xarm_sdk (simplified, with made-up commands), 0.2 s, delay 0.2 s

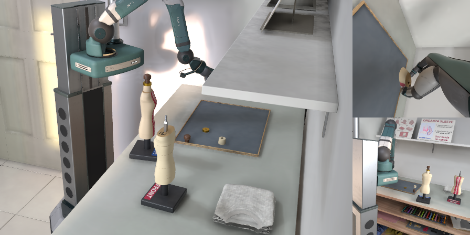R 458 371 136, 64 -4 -76, 9 100 2, 21, tips 15 22 124, 15 71 125, 6 44 67. Base. Camera 1542 -1178 861, -60 68 -42, 74 67 3
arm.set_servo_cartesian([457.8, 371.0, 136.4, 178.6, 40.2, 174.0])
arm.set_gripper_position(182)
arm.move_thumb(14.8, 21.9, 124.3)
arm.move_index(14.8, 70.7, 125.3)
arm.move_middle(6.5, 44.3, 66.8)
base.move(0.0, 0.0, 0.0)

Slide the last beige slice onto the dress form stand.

arm.set_servo_cartesian([497.2, 282.1, 168.6, 178.8, 40.2, 164.4])
arm.set_gripper_position(50)
arm.move_thumb(14.8, 27.2, 123.6)
arm.move_index(15.4, 65.4, 124.5)
arm.move_middle(6.5, 44.4, 66.8)
